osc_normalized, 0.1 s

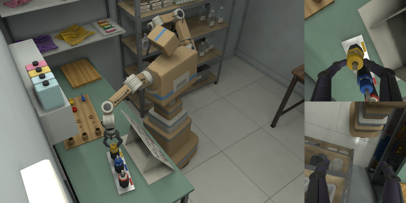R 314 -146 238, 0 0 -100, 0 100 0, 126, tips 0 -74 146, 0 74 147. L -131 697 126, 1 0 -100, -69 -73 -1, 36, tips 0 26 146, 0 -26 146. Base. Camera -976 1237 1400, 50 -53 -68, -73 -68 -1

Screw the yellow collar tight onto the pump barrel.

[0.000, 0.000, 0.000, 0.000, 0.000, 0.000, -1.00, 0.000, 0.000, 0.000, 0.000, 0.000, 0.000, -0.001, 0.001, -0.003, -0.001, 0.000, -0.321, 0.68, 0.000, 0.000, 0.000, 0.000, 0.000, 0.000, 0.000, 0.000, 0.000]
